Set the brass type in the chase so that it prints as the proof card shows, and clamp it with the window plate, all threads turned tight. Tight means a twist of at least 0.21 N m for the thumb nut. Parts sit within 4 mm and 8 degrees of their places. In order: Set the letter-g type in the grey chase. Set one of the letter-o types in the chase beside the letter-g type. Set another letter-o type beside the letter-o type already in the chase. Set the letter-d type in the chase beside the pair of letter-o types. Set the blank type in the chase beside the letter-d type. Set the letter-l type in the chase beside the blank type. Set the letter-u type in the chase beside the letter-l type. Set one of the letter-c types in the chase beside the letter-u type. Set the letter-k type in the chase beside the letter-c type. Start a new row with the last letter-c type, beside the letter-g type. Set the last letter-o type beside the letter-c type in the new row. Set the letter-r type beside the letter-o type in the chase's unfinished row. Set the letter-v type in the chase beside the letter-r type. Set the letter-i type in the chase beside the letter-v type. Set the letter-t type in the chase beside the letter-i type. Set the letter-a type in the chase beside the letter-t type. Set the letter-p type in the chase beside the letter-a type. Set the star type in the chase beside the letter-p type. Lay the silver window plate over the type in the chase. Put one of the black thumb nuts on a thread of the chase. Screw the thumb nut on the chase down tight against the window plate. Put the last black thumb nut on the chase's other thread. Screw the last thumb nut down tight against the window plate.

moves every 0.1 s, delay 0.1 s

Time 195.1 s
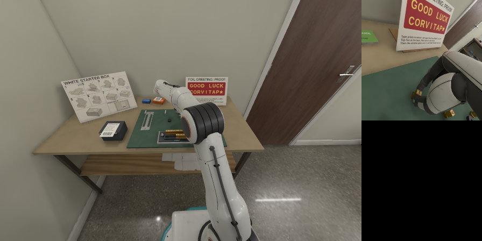C540 R502634432506600504583493556001t521549677i523582679m508562605r486557594l470556584e514552312 E497540

Rt501510497i501489496m501500496r500500496l500500496
Rt501514495i502486494m501500495l501500496
R501498499i501487495m501500495r500500496
R501495499t501515496m501500496r500500496l501501496
R501485499m500500496r500500496
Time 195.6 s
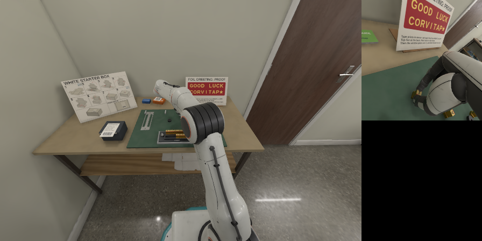C540 R502634432506600504583493556000t521550676i523580677m509562600r486557589l471556580e514552312 E497540

R501475498i502487496m500500496r500501496l500501497
R500470494500497500500t502514496m500500496r500501496l500501497
R497471487500494500500m500500496r499501496l500501497
R494477473501488499500m500500496r499501496l500501497
R491485460502482498500m500500496l500501497
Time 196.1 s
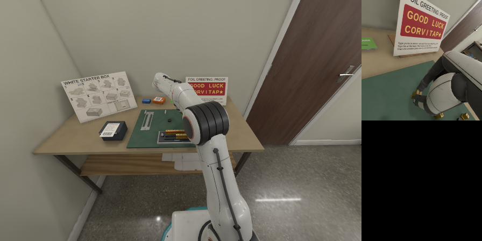C540 R500621428506600505579492561000t521551676i523580678m509562594r486558583l470558575e517545303 E497540

R490492452502479498500m500501496r500502498
R489498450502478499500
R489500448502477499500
R490499449502478499500r499502499l500501500
R490499449501478500500
